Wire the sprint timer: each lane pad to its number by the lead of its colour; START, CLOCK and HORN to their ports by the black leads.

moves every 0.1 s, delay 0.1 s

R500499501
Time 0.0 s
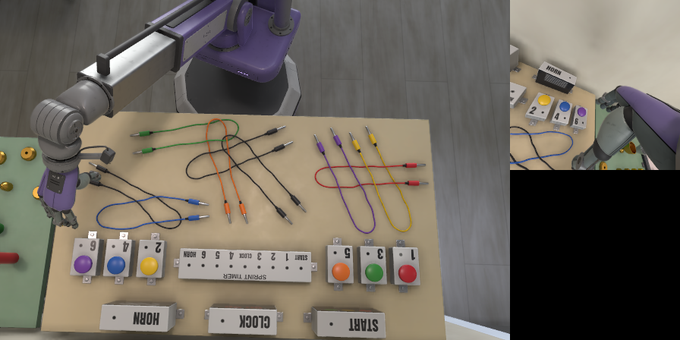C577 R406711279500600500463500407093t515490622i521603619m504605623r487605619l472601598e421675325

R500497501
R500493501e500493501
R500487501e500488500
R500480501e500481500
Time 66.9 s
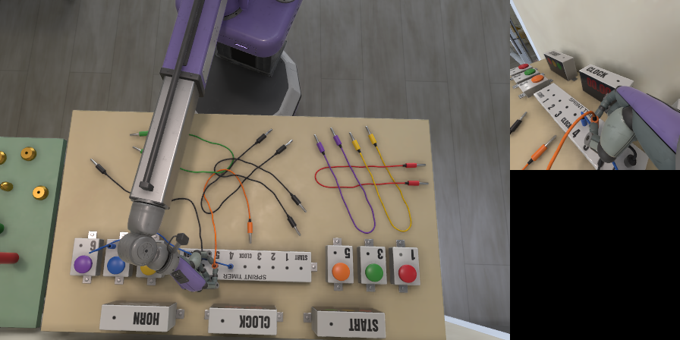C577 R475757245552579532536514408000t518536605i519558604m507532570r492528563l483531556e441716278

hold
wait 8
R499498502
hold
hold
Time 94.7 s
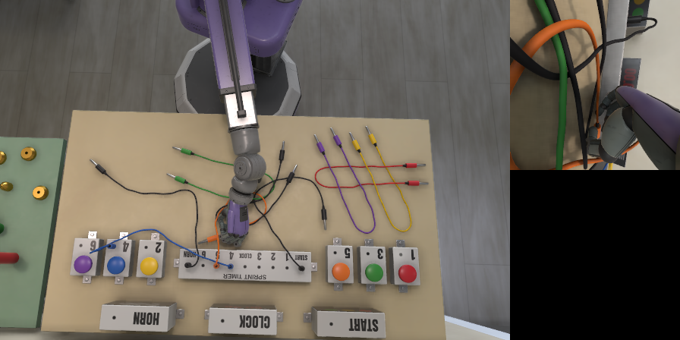C577 R476780267432566468543500410007t517529604i518566605m506536586r491531578l482532570e492739331

R503500509500505500500
R505499515500508500500t501500500
R506499517500509500500
R506499519501510500500
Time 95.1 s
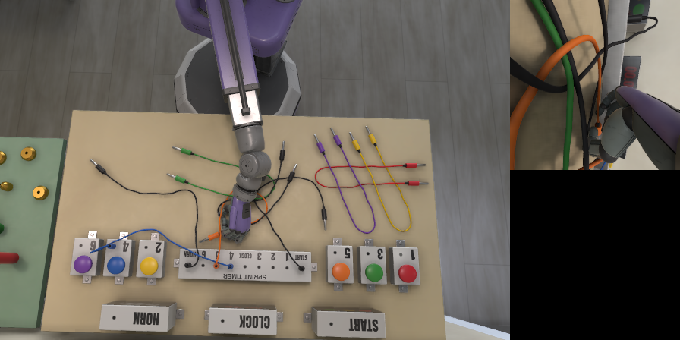C577 R478780271430566473536500407007t516529604i518566605m506536586r491531578l482532570e494739333

R505499518504510501500
R503497514511508503500t502500500
R503496509515506504500
R501497505512503503500
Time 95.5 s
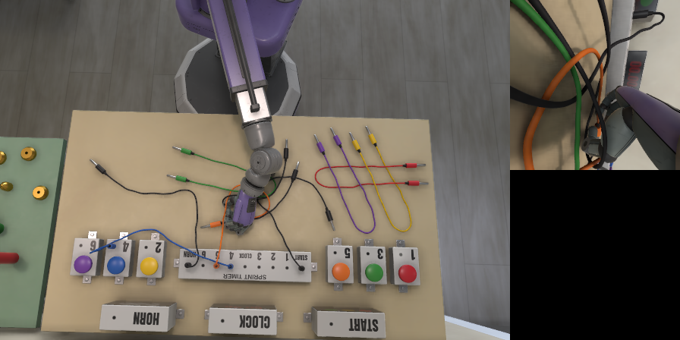C577 R479779277425566488524510403007t518529604i518566605m506536586r491531578l482532570e500737334

R500498502
hold
hold
Rt499500500
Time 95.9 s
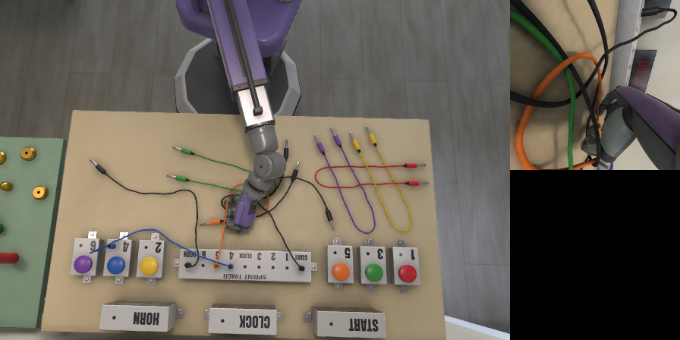C577 R480779278424565494522517404007t518529604i518566605m506536586r491531578l482532570e502735331

hold
hold
R497499498501501500500
R493498495502502500500
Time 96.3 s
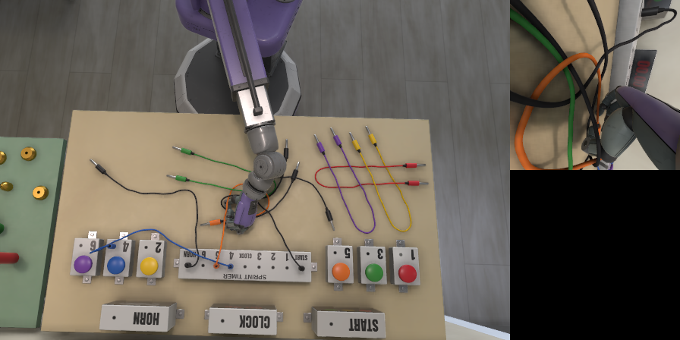C577 R480779278424565494522517404007t518529604i518566605m506536586r491531578l482532570e502735331

R489498493502502500500
R485498493502502500500
R483499495
R482499496
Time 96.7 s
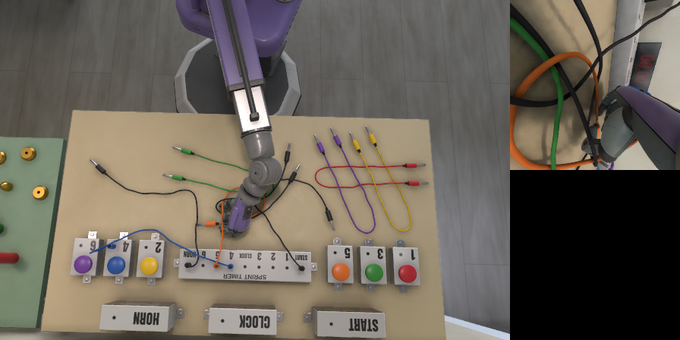C577 R475778275424565498520520404007t518529604i518566605m506536586r491531578l482532570e500734327

R484500497499500500500
R486500498498500500500
hold
R496499501
